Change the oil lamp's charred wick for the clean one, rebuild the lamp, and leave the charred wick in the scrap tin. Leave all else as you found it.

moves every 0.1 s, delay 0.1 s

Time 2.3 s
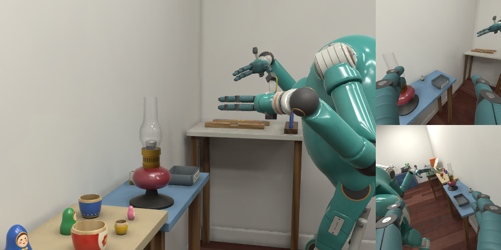C508 R567513721464523409410519540126t500425646i512574647m488574647e642552775 L542533582446513583584513552126t500575645i512426647m488426647e628568561

hold
B500501500
B500503501
B500506503
B500509505
B500512506
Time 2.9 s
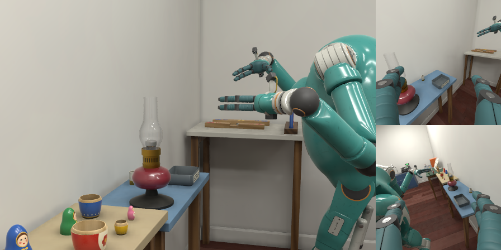C508 R566513720465523409410519540126t500425646i512574647m488574647e641552774 L542532581446513583584513553126t500575645i512426647m488426647e628568560

B500515508
B500518509
B500521510
B500523511
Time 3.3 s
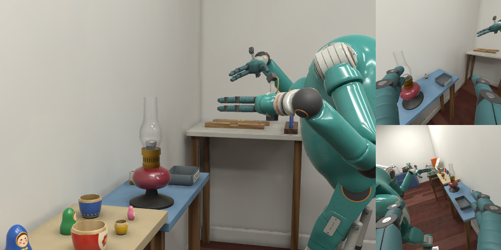C508 R562513713467523408409519538126t500425646i512574647m488574647e635552769 L541532573444513582583513555126t500575645i512426647m488426647e627568554

B500525513
B499528515
B499530515
B500532516
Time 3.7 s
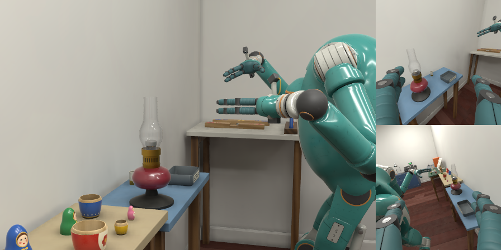C508 R555513700470523407408519534126t500425646i512574647m488574647e626552759 L539532560441513580581513558126t500575645i512426647m488426647e626568544

B500533517
B500535518
B499537518
B499538519
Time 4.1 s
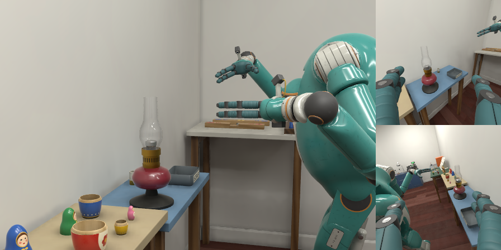C508 R546513683475523406406519529126t500425646i512574647m488574647e615552745 L538532542437513577578513562126t500575645i512426647m488426647e626568531

B499539520
B500539520
B500539520
B499540520
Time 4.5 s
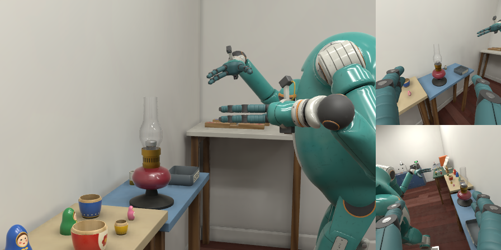C508 R538513662481523405405519524126t500425646i512574647m488574647e602552729 L538533521433513573574513566126t500575645i512426647m488426647e626568515

B499540520
B499540520
B500539520
B500538519
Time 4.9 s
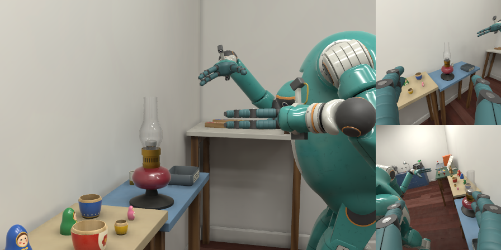C508 R530513640486523404403519518126t500425646i512574647m488574647e591552711 L539533499428513569570513570126t500575645i512426647m488426647e627568499

B500538519
B499537518
B499535518
B499533517
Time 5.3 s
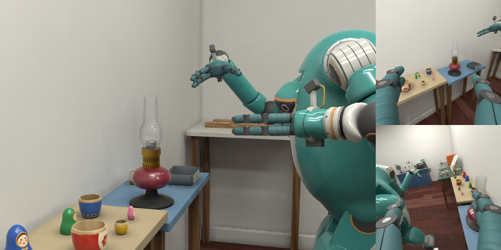C508 R524513619492523403403519512126t500425646i512574647m488574647e580552693 L540533479425513564566513574126t500575645i512426647m488426647e629568484

B500532516
B500530515
B500528514
B500526513
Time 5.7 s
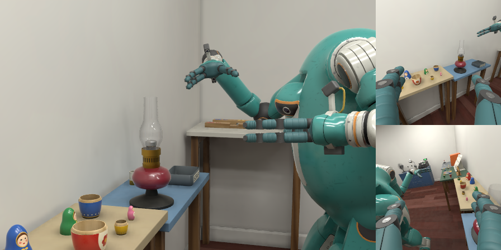C508 R519513601497523403402519508126t500425646i512574647m488574647e573552678 L543533462421513561562513577126t500575645i512426647m488426647e631568471

B500523512
B500520510
B500517509
B500515508
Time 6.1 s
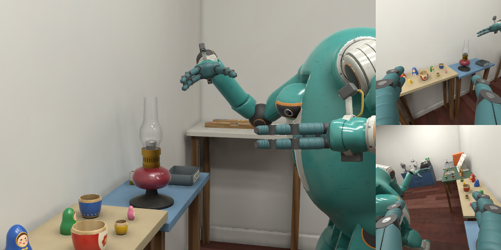C508 R517513588500523403402519504126t500425646i512574647m488574647e567552666 L545533449419513558559513580126t500575645i512426647m488426647e633568462

B500512506
B500509504
B500506503
B500503502
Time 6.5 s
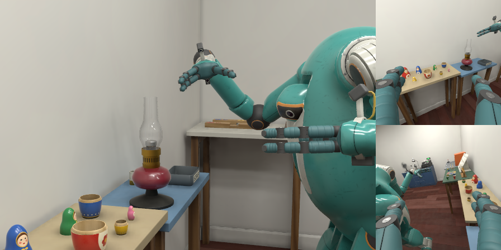C508 R516513581502523403402519502126t500425646i512574647m488574647e564552660 L547533443418513556558513581126t500575645i512426647m488426647e634568457

hold
hold
R502501500t500505500i500495500m500495500 L492500500t500495500i500505500m500505500
R504502499500501500500t500512500i500488500m500488500 L483500500499500499500t500488500i500512500m500512500
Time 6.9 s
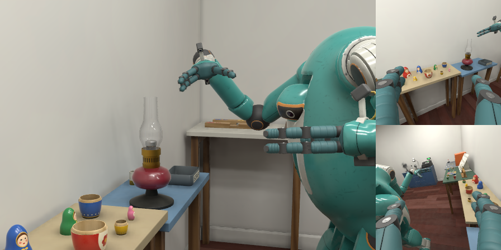C508 R516513580502523403402519502126t500425646i512574647m488574647e564552659 L547533442418513556557513581126t500575645i512426647m488426647e634568456

R506505498501503500500 L469501500498500497500t500488500i500512500m500512500
R508507498501505501500t500510499i500490499m500490499 L457501501498500496500t500490500i500511500m500511500
R511510498501506501500t500507499i500489499m500489499 L449500503497501495500t500493500i500511500m500511500
R511513498501508501500t500506500i500489500m500489500 L446499505496501494500t500494500i500511500m500511500
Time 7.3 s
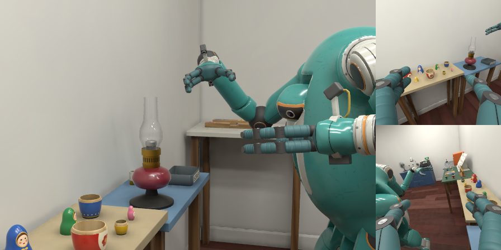C508 R518515579498524403402518506106t500437646i512561647m488561647e567554660 L535533442419517556558513580106t500563646i512439647m488439647e627567450

R508516500501509501500t500506500i500488500m500488500 L446498507496500494500t500495500i500511500m500511500
R505518501501509501500t500506500i500487500m500487500 L447496511497500495500t500494500i500511500m500511500
R501519502502509501500t500507500i500495500m500495500 L447494515497500495500t500493500i500511500m500511500
R498518503502509501500t500508500i500495500m500495500 L448493519496500494500t500492500i500511500m500511500
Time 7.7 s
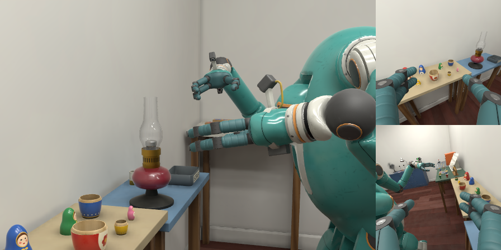C508 R521523579484525405403516521082t500446645i512545646m488545646e579560663 L509532446422527556561512579084t500555646i512453647m488453647e606561437

R496517504502508501500t500509500i500497500m500497500 L451492523496500494500t500491500i500505500m500505500e456483486
R494517505501508501500t500502500i500499500m500499500 L453491527496500494500t500491500i500505500m500505500e455483490
R492516505501509501500t500509500i500490499m500490499 L455489531496500494500t500491500
R491516505502509501500t500501500i500499500m500499500 L458489534496500494500t500503500i500501500m500501500
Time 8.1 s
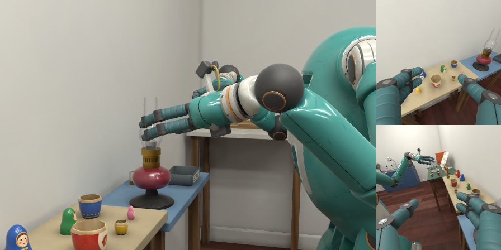C508 R519529581473527408406514531072t500453645i512543646m488543646e585562663 L490529454425536555562511578068t500546646i512461647m488461647e592555432

R491515505502509501500t500504500 L461488537497500495500t500490499i500511499m500511499
R491515505502509501500 L464488540497501495500t500497500i500501500m500501500
R490514505502509501500 L467489544497501494500e454480508
R489513505501509501500 L471489546496500494500t500499500e454481513
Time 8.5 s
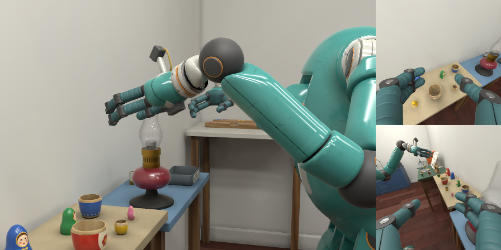C508 R514537583459529414412512546067t500457646i512541646m488541646e592565662 L471524472429546554564509576055t500538646i512467647m488467647e567543432

R489514505501509501500 L474489548496500495500
R490514505502509501500 L478489549497501495500
R490514505502509501500 L482490551497501495500
R489514505501509501500 L485491552497501494500e460484527
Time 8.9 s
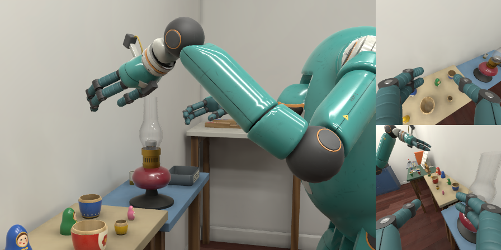C508 R510542585449530419418510556067t500457646i512541646m488541646e595568660 L461520490433554552565508575057t500538646i512464647m488464647e553536437

R489514505501509501500 L489492554496501494500e462485531
R489514505502509501500 L493493555496501494500e465485533
R489513505502509501500 L497492554497500495500e470485533
R490515505502510501500 L500496555497500495500e472486535
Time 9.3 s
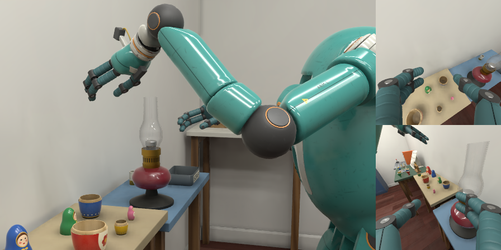C508 R505548587438530428426507567067t500457646i512541646m488541646e598571657 L456517513439562549567506574057t500538646i512464647m488464647e537529449

R490514505501510501500 L504496555497501495500e475486537
R489513505501509501500 L507497554496501494500e478487538
R489513505502509501500 L511498553496501494500e481487538
R489515505502509501500 L515501553497501494500e484489538
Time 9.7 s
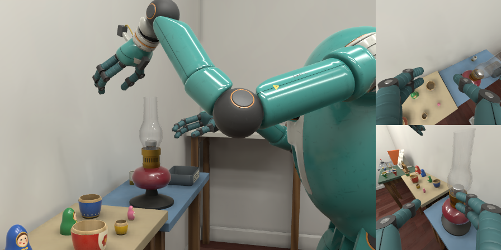C508 R500554590428531438436505576067t500457646i512541646m488541646e601575651 L457515536445569546568505573057t500538646i512464647m488464647e525523465

R489514504502509501500 L518501552497501495500e487490538
R490513504502509501500 L521502551497501495500e489490539
R490513505501509501500 L522503551496501494500e491490540
R490514505501508501500 L523504550496501494500e493490541
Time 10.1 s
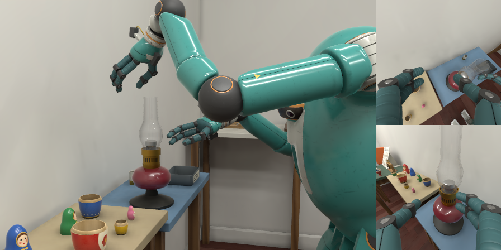C508 R495560592420531449446502584067t500457646i512541646m488541646e603578644 L465516559451576544569503572057t500538646i512464647m488464647e519518481

R490512504501507501500 L523503547497501495500e496491539
R492509503501506500500 L522503542498500496500e499492535
R495507502501504500500 L517502531499500497500e500494526
R497504501 L511501520499501498500e501497517
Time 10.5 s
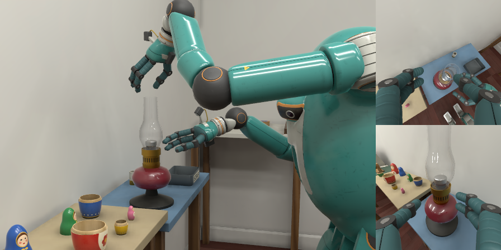C508 R490565594415531458456501590067t500457646i512541646m488541646e605581638 L474517579458581540570501572057t500538646i512464647m488464647e517514498

L505502509
R499500500 L501500503500500500500
hold
hold
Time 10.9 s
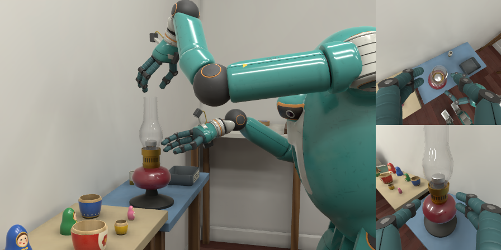C508 R490566594414531459457500590067t500457646i512541646m488541646e605581637 L477518585459583539570500571057t500538646i512464647m488464647e517513503

hold
R495501498 L498503503t500497500i500502500m500502500
R490501496 L496508507t500491498i500507499m500507499
R484503493 L495516508t500496499i500503499m500503499
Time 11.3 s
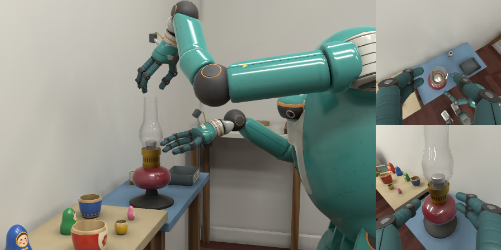C508 R488566594414531459457500590067t500457646i512541646m488541646e604581636 L477519585459582539570500571055t500537646i512464647m488464647e517514503

R479505491 L496522506t500501500i500501500m500501500
R478507490 L498526503t500503501
R480506491t500504500i500496500m500496500 L500525501t500496501i500504501m500504501
R485505493t500505500i500495500m500495500 L500518500t500495500i500505500m500505500
